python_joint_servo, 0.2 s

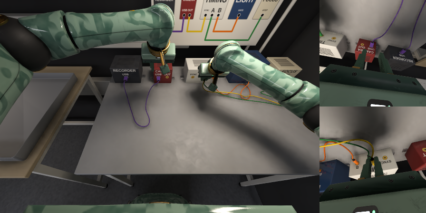R joints 75 39 -65 95 75 -95 79, 637 -221 82, 54 -1 -84, 1 100 -1, 10. L joints 108 10 -94 81 103 -98 103, 601 6 163, 43 1 -90, -1 100 1, 36. Torso joints 285. Base. Head 0 52. Camera 163 0 463, 61 0 -79, 0 -100 0
right.servo_j([1.306, 0.683, -1.130, 1.658, 1.309, -1.662, 1.379])
right.gripper.move(0.010)
left.servo_j([1.876, 0.172, -1.641, 1.414, 1.804, -1.704, 1.802])
left.gripper.move(0.036)
torso.move(0.285)
base.move(0.000, 0.000, 0.000)
head.move(0.001, 0.909)

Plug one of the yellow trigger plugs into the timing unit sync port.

right.servo_j([1.301, 0.675, -1.134, 1.657, 1.299, -1.660, 1.386])
right.gripper.move(0.000)
